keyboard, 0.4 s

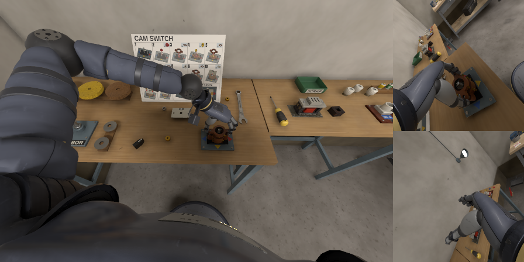R 505 68 121, -20 4 98, 98 0 20, 96, tips 15 -12 123, 21 106 124, 4 106 125, -13 107 122, -28 104 102. L 88 459 312, 2 100 0, -100 2 7, 76, tips 15 -2 125, 24 -90 126, 6 -98 125, -10 -43 56, -22 -42 51. Head 14 56. Camera 1396, 0 83 56, 100 0 0

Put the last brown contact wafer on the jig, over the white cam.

L> d1 f7 x15 thumb 1 -1 0 middle -1 -1 0
